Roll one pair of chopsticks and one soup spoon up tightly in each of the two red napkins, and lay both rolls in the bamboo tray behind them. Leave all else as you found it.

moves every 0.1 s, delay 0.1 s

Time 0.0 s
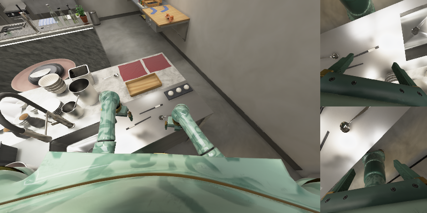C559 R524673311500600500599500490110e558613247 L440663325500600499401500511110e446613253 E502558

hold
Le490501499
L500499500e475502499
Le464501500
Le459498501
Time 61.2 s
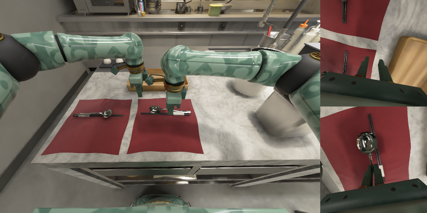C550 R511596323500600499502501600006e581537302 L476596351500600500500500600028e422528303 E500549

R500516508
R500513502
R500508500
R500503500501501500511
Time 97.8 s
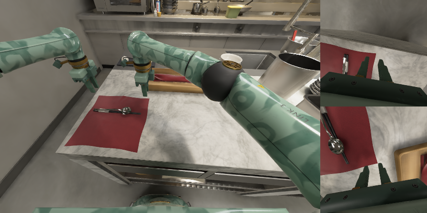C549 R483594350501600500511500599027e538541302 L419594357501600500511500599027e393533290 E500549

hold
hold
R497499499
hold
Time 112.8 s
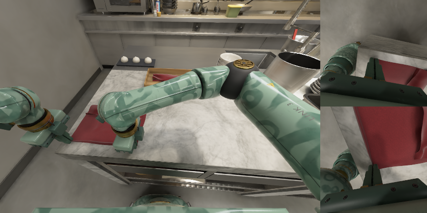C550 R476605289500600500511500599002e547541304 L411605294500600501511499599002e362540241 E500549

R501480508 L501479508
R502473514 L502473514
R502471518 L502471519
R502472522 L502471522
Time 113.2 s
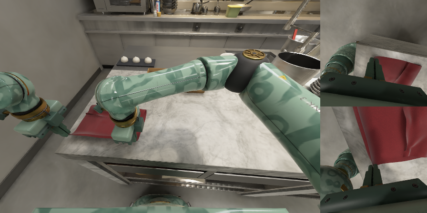C549 R476596293500600500511500599002e548537304 L412596299500600500511500599002e362539244 E500549

R503474524 L502473524
R503475526 L503475526
R503479528 L503478528
R503482530 L503481530e510486525
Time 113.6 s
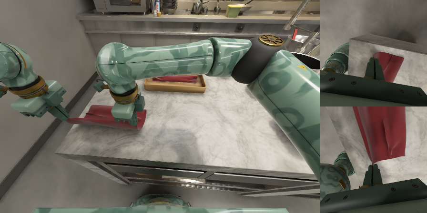C549 R477586303500600499511501599002e550530304 L413585309500600500511500599002e365535253 E500549

R504487531e500500500 L503486532e512487525
R504492533 L503491533
R504498534 L503497534
R504502534 L503502535
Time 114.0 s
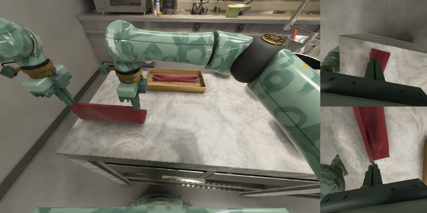C549 R478581317500600499511501599002e550529304 L414581323500600499511501599002e370530264 E500549

R504507533 L503508534
R504512531 L503513532
R503517529 L503517529
R503521528 L502521528
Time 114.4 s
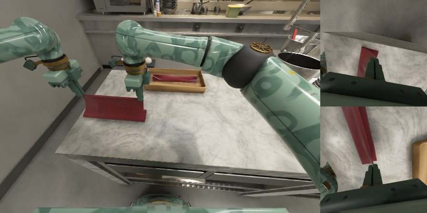C550 R480586333500600499511501599002e547535304 L416585339500600499511501599002e379531277 E500549

R503524525 L502524525
R502525521 L502525522
R502525517 L501525518
R502525513 L500526514
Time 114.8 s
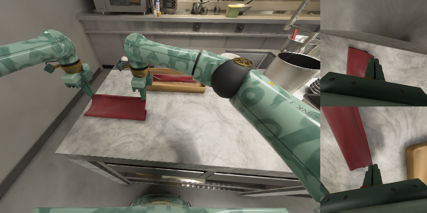C550 R481595341500600499511501599002e543541303 L417594348500600499511501599002e383535283 E500549

R502523511 L500524511
R501518510 L500519510
R501513510 L500513510
R501507511 L500508510
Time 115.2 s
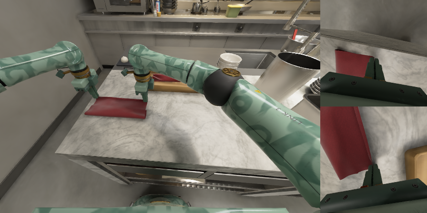C550 R482604347500600499511501599002e539547302 L418604353500600499511501599002e388541288 E500549

R501503508 L500503508
L500501503
R500501500
hold
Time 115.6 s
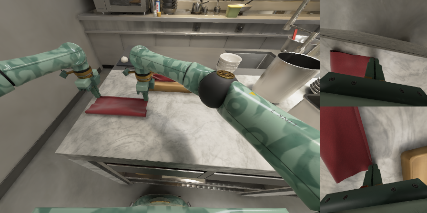C550 R482605349500600499511501599002e536547301 L418605356500600500511500599002e390541289 E500549

hold
hold
R501499499500500499510 L500499499500500500510
R501498499500500499514 L500498500500500500514
hold
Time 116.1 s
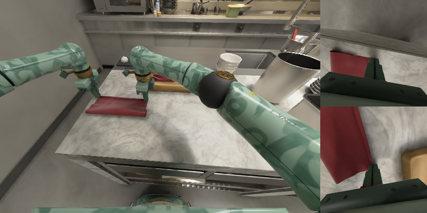C550 R482605349500600499511501599002e536547301 L418605356500600500511500599012e390541289 E500549

R499496499 L501496499
R499488499 L500488498e499491500
R500480496 L499480496500500500540
R500481490 L499482489500500500540
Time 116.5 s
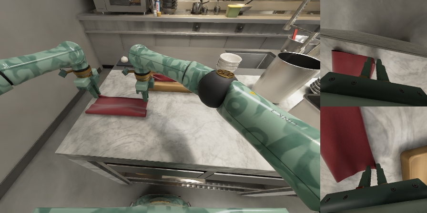C550 R482603349501600499511501599016e536546301 L418603355500600500511500599016e390540289 E500549

R499488483500500501540 L499489482500500500540
R499494479500500500540 L497494479500500500535
R499496478500500500540 L497495478
R499497477499500500540 L497497477
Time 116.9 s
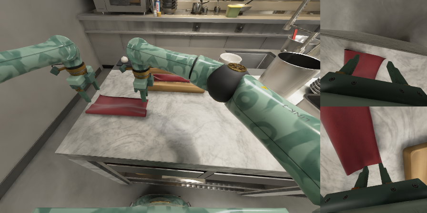C550 R481597342500600500511500599056e544543303 L417597348500600500511500599091e383536282 E500549

R499497476499500500535 L497497476
R499497477 L497497476
R499497478 L498497478
R499497486 L499498486
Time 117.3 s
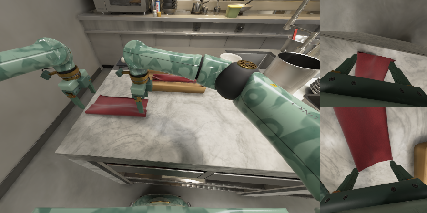C549 R481596332500600500511500599091e548542304 L415596338500600501511499599091e377536276 E500549

hold
hold
hold
R500501499 L500501499
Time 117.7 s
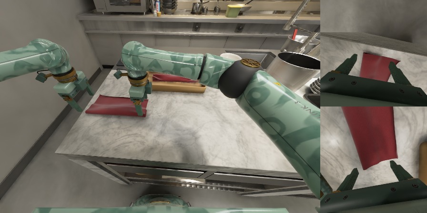C550 R481595330500600500511500599091e549542304 L415596336500600500511500599091e376536275 E500549

R501508499 L500508499
R501516500 L500516500
R501521500 L501520500
R500520499 L501519499
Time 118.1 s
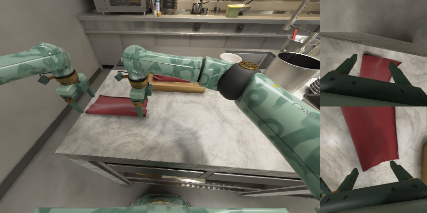C550 R481600330500600499511501599091e549545304 L415600336500600500511500599091e377538275 E500549

R500515499 L501514499
R500509499 L500509499
R500505500 L500504500
R500503499 L500503500
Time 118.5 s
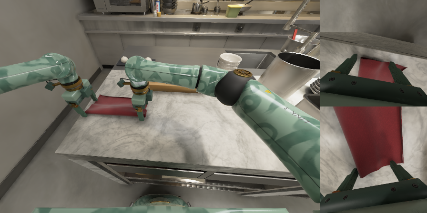C550 R481606330500600499511500599091e548548304 L415606336500600500511500599091e377540275 E500549

R500503499 L500502499
L500502499
L500502500
R501502499 L500502500
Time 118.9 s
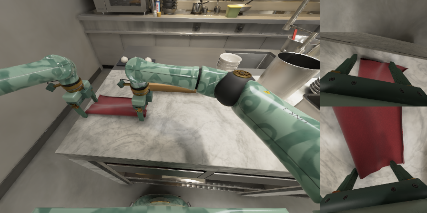C549 R481606330500600500511500599091e548549304 L415607336500600500511500599091e377541276 E500549

hold
hold
hold
R500501499499500500491 L500502499499500500491
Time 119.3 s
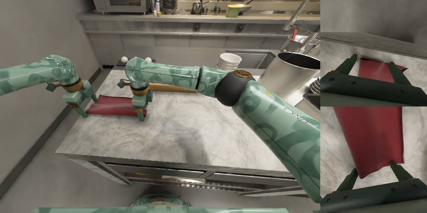C549 R481606330500600501511499599091e549549304 L415607336500600500511500599091e377541276 E500549

R500501499499500500483 L500502499499500500483
R500501498 L500502498
R500501498499500500492 L500502497499500500492
R500501498
